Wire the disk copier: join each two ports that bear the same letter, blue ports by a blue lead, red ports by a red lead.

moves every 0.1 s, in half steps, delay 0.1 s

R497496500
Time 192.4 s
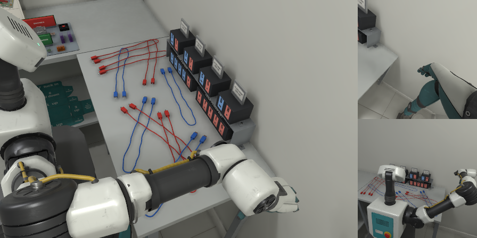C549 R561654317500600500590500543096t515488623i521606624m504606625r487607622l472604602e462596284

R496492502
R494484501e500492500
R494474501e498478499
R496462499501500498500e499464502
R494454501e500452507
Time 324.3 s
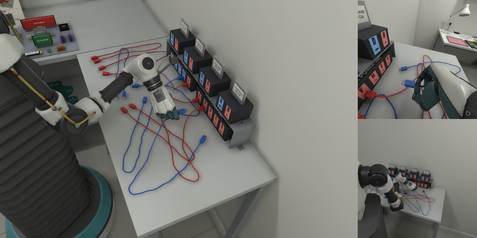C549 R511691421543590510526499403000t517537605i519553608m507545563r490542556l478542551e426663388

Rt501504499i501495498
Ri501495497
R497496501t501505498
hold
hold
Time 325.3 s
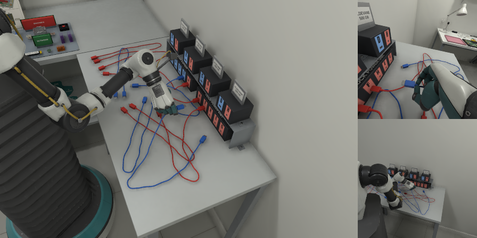C549 R510691428542590511527499404000t517537606i519553608m507545563r490543556l478542551e427663394

B527505568
B528506570
B526506567
B523505561
B518503548
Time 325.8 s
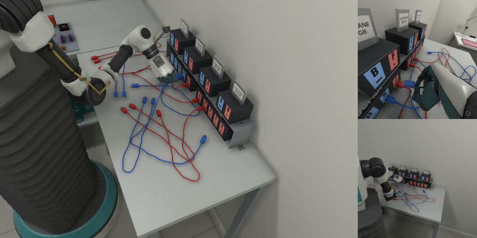C549 R507691476538590520548499412000t517537606i519553608m507545563r490543556l478542551e433663423

B512502531
B505501514
hold
hold
hold
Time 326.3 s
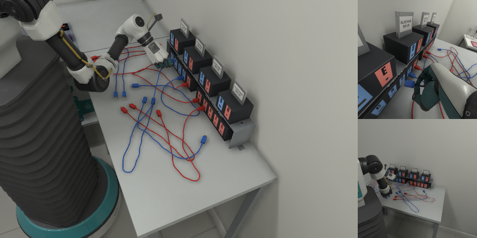C549 R501691496536590524557499418000t517537606i519553608m507545563r490543556l478542551e434663435

hold
hold
R486508508500510500500
R471518513501522499500
R452534522503538497500
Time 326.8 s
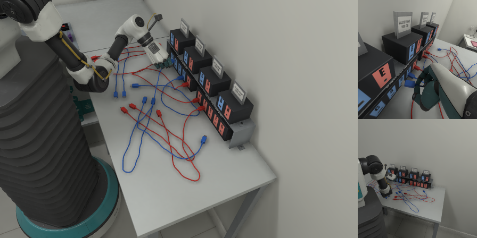C549 R501691496537590523555499417000t517537606i519553608m507545563r490543556l478542551e433663436

R448542529503544497500
R470546533501538499500
R502544531501526499500
R526534522
R531524515501504501500t501507497i501493496
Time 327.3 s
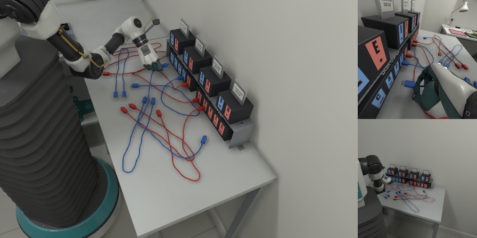C549 R494702502544589512528500404000t517537606i519553608m507545563r490543556l478542551e428659452

R520510506t501508496
Rt501505498i501495497
hold
hold
R497496500
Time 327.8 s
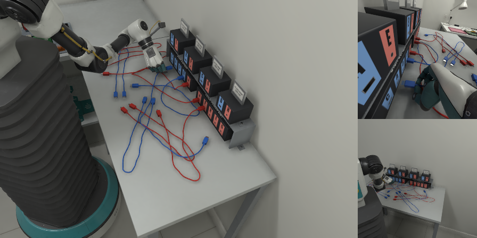C549 R498706504544589512526500403000t517537606i519553608m507545563r490543556l478542551e430657455

hold
hold
hold
hold
hold
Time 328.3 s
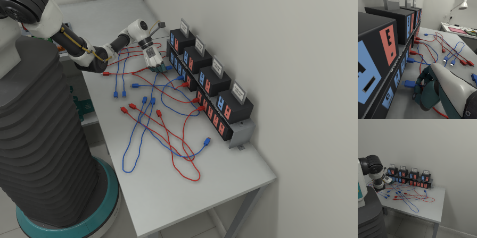C549 R498706505543589512526500404000t517537606i519553609m507545563r490543556l478542551e430657455

hold
R497496497
hold
hold
hold
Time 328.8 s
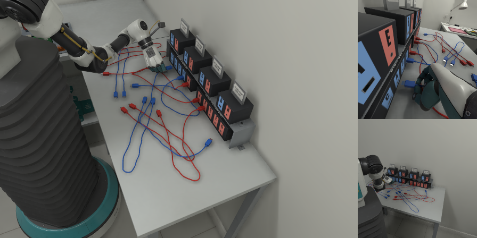C549 R498706504543589512526500404000t517537606i519553609m507545563r490543556l478542551e430657455

hold
hold
hold
R499494501504502499500
R500494503508504500500
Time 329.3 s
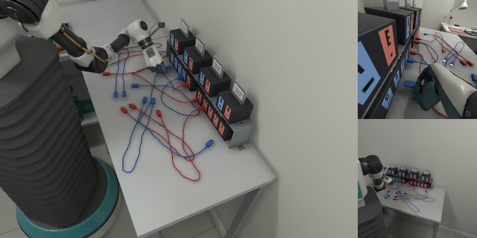C549 R498706504543589512526500404000t517537606i519553609m507545563r490543556l478542551e430657455

R500494503508506500500
R501494501507506502500
R503494503506504500500
R506494503
R506496503
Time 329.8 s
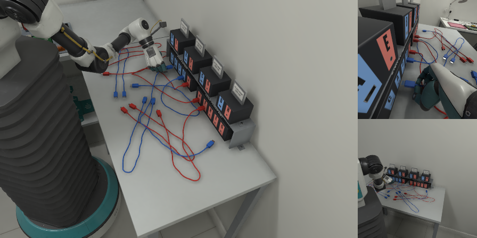C549 R499705505544589516522506403000t517537606i519553609m507545563r490543556l478542551e431657455

R504496502
R504496502
R504496502
R506496503
R504496502
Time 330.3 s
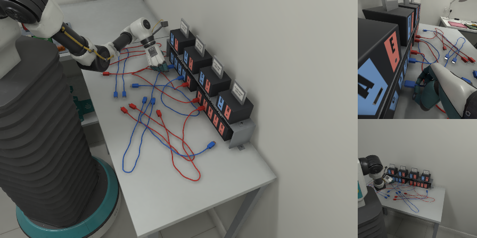C549 R501705506544589516522507403000t517537606i519553609m507545563r490543556l478542551e432656456

Ri501494497
R503496500t501506497i501493496
Rt502508496i502492495
Ri502491495
Rt502509496i502490494
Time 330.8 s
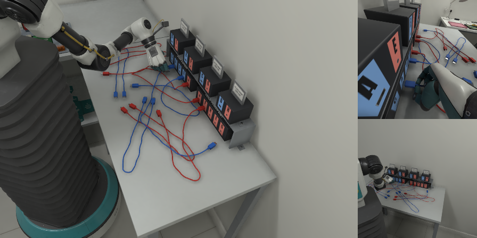C549 R501705506544589516522507403000t516537606i519553608m507545563r490543556l478542551e433655457

Rt502510495
Ri500489493
hold
hold
R504496504
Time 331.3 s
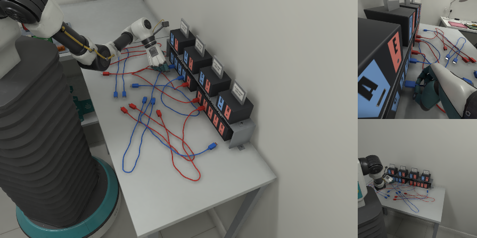C549 R501705506544589516522507403000t516538606i519553608m507545563r490543556l478542551e433655457

R510496507
R515494513
R519492515
R523492516
R522492515
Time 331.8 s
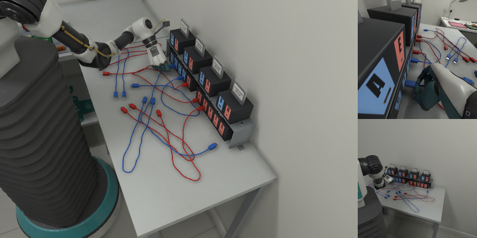C549 R503705507543589516522506403000t517538606i519553608m507545563r490543556l478542551e434654459

R522490515
R519490515
R514492509
R506492503
R499492499
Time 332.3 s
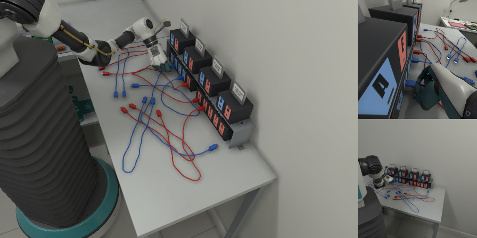C549 R503706508543589516522506403000t516539605i519554608m507545563r490543556l478542551e434653459

R496492496
R496494496
hold
hold
hold
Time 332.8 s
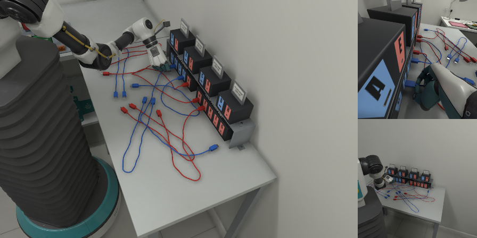C549 R503706507544588516522507403000t517538606i519553608m507545563r490543556l478542551e434655457

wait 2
R499494499i502490493
Rt502506497i501495496m500500502r500499502l500499501
Rt501498499i499504498m500499507r500498507l501499503
Rt501493501i499510499m500499509r500498506l501497506
Rt501492502i499510500m500499508l501498507
Rt501493502i499508501m500500505r500500502
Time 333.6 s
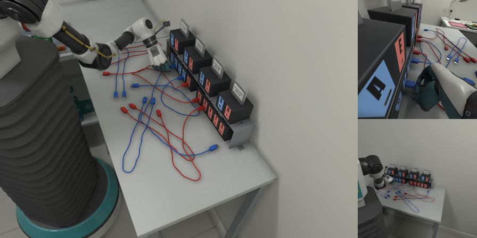C549 R503705507544588516522507403000t517535605i519557607m507543569r490541561l479540554e434655457

Rt501495501i499503501r500500502
Rt502496500r500500502
R497494500t501499500i500499500r500500502
R489476497t500501500r500500502
R479456489500498500500t499502500
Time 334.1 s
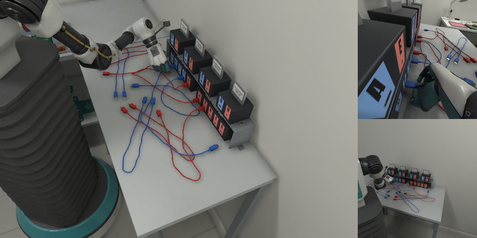C549 R503705507544588516522507403011t518528607i517564608m507543574r490540564l479539559e434655457

R463442477499488501500
R452440463497476500500
R456454456496456501500
R469472452494442500500
R480484455494436500500
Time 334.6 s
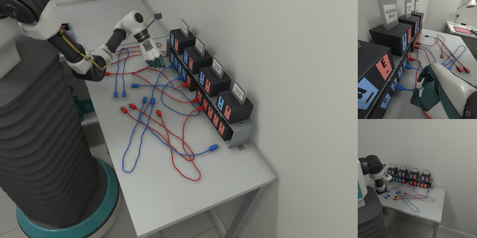C549 R495693501540589522538506408009t517530607i518564608m507543574r490540566l479539559e429662445

R485488460496440498500
R487488471496454498500
R489492480496468498500
R495494491499484499500
hold
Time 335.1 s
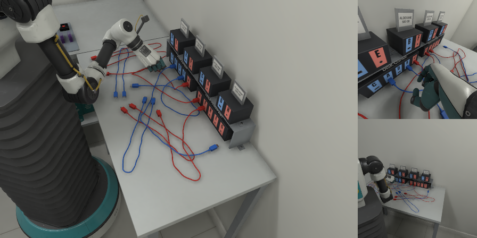C549 R491691493528590533574502433009t517530607i518564608m507543574r490540566l479539559e426666423

hold
R499498501500500500500
hold
R497496500 B500498495
B500493481
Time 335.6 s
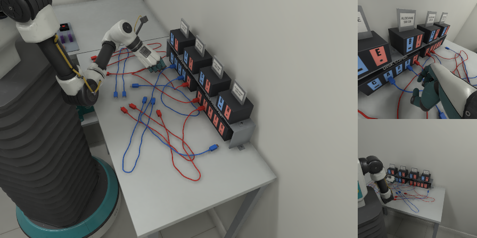C549 R491691492527590534576502435009t517530607i518564608m507543574r490540566l479539559e427666421

B501488466
B501485459
B501487465
B500493481
hold
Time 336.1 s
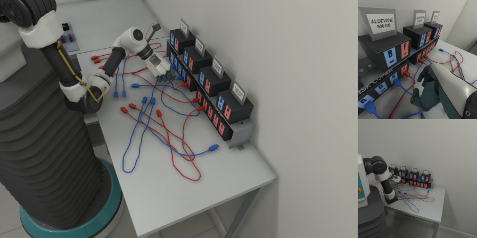C549 R503691476531590531568502427009t517530607i518564608m507543574r490540566l479539559e431666414

hold
hold
hold
hold
hold
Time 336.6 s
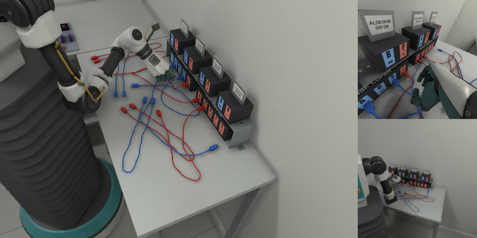C549 R502690477531590531568502427009t517530607i518564608m507543574r490540566l479539559e431666413

hold
hold
hold
R490500484498490499500
R483504462498480499500
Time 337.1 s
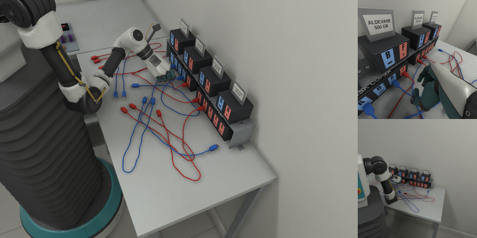C549 R502691477531590531568502427009t517530607i518564608m507543574r490540566l479539559e431666413

R472508434496466499500
R464510416496456499500
R458512405496450499500
R455512403497448497500
R456514410497448497500
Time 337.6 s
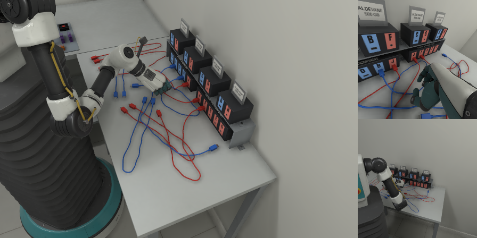C549 R494694458520591537588499453009t517530607i518564608m507543574r490540566l479539559e430661383

R458518414497452497500
R469526441496466499500
R482534472497482500500
R494528498
hold
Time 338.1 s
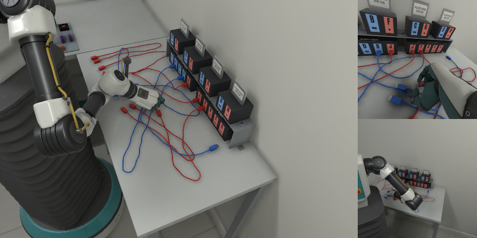C549 R487700443510591540598497481009t517530607i518564608m507543574r490540566l479539559e437639354

hold
hold
hold
hold
hold
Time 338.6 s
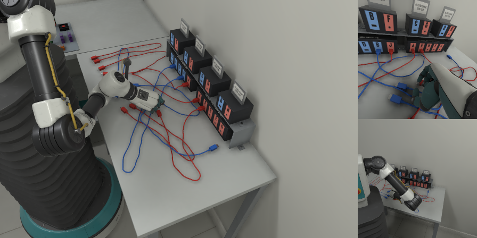C549 R487701443510591540598497481009t517530607i518564608m507543574r490540566l479539559e435640354

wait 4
R499500504
R500500506
hold
hold
hold
R501508514492494501500t500501500
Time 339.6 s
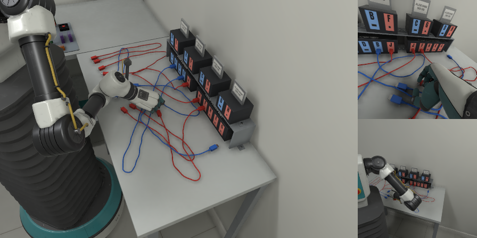C549 R487701443510591539598497481009t517530607i518564608m507543574r490540566l479539559e435640354

R503518524483490501500t501503498i501497498
R505526531480488501500t500503500i500497500
R503528527482490503500t500502499i500497499
R503530518487492502500t500501501i500499501
R501526511t500502499i500498499m500500499r500500499
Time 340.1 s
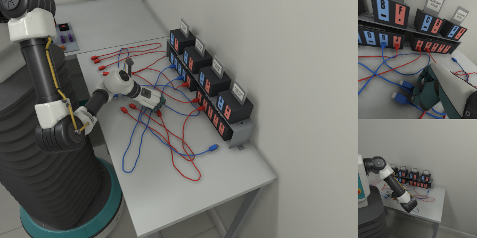C549 R488706448507595529599496489004t518533606i518561608m507543574r490540566l479539559e432649362

R499516507t500503500i501496500m499500500r500500501
R499504510t500503500i501495500
Rt500503501m500500501r500500501
Rt500503500i500496500
Ri500495500
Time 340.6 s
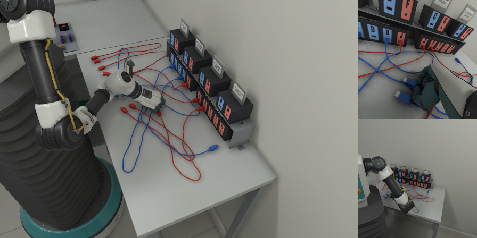C549 R488710449506596527600496491000t517535606i519556608m506543574r490540566l479539559e430652365

Rt501498500
Rt501501499i500498499
Rt501506498i501495497m500500498r500500498l500501499
Rt502510496i502492495m500500497r500500497l501500497
R499494502t502511495i502491495m500500497l501500497
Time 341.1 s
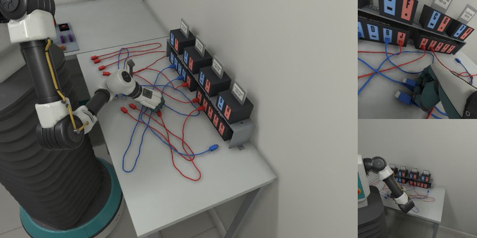C549 R488710449506596527599496491000t517536606i519553608m507543573r490540565l479539559e430652365

R499478502m500500497r500500497l501500497
R498452499510502498500i500491495m500500497r500500497l500500498
R498426496521506497500t501507496i499494496m500500497r500500497l500500498
R500422500524514497500t501504498i499496498m500500497r500500497l500500498
R510434516516528500500m500500497r500500497l500501498
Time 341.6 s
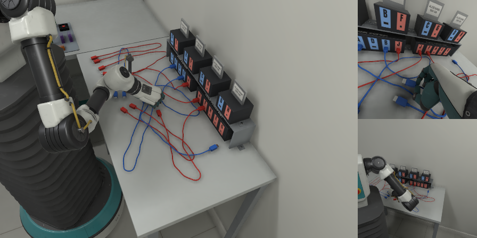C549 R488700449508593535599496488000t517537606i520553608m507543568r491540561l479539555e435646360

R515454529507534501500t501505498m500500497l500501498
R514470530502530501500i500495497m500500497r499501498
R507484519499518502500m500501498l500501499
R503492508499508502500m500501498l500501499
R499496502m500501499r500501499
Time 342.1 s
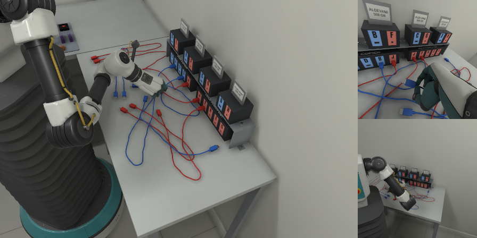C549 R492691453515592537594498466000t516537606i519553608m507544564r490541558l479541552e436651367

Rm500501499l500501499
hold
Rr500501499
B500501503
B499506515
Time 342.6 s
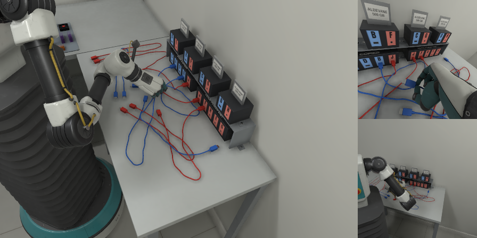C549 R492691453515592537594498466000t516537606i519553608m507545563r490542556l478542551e436651367

B498512532
B497516542
B497515539
B499509522
hold
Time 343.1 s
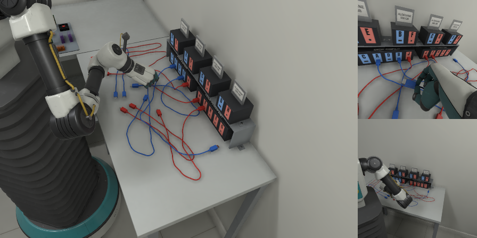C549 R481691468511592538597498477000t516537606i519553608m507545563r490542556l478542551e436652376

hold
hold
hold
hold
hold
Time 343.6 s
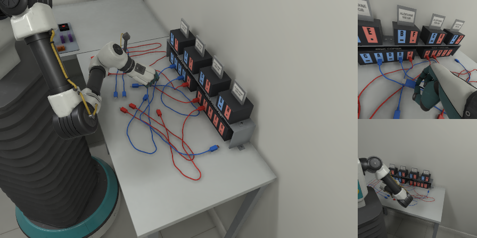C549 R482691468510592538597499477000t516537606i519553608m507545563r490542556l478542551e437651376

hold
hold
hold
hold
hold
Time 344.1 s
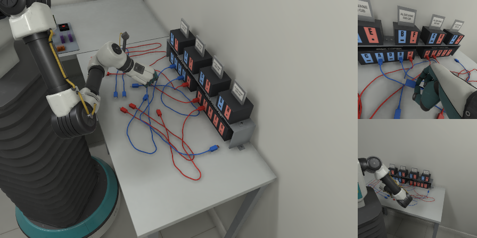C549 R482691468510592538597498477000t516537606i519553608m507545563r490542556l478542551e436651376

R502500511500510500500
R506506521499522501500
R514512536500538503500
R519516545500548503500
R523520552500558503500r500501500
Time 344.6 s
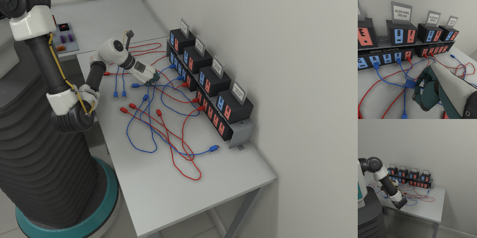C549 R484693472516592536592500460000t516537606i519553608m507545563r490542556l478542551e431658386

R526520555498562504500
R527520556500564506500
R529520558501564504500t502506497i501494497
R529522555501562504500t502507497
R529522552503558503500i501493496
